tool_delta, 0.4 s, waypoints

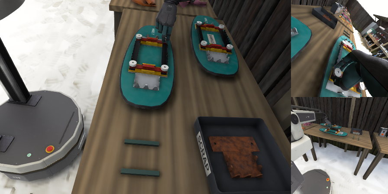R 136 416 747, 0 100 0, -25 0 -97, 24, tips 14 28 122, 24 66 123, 6 67 124, -8 29 66, -17 31 56. Base. Camera 1338, 8 73 68, 99 -10 0

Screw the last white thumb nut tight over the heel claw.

R499499497501500421508t500496500i500505499m500504500r500500501l500500501 B500500500
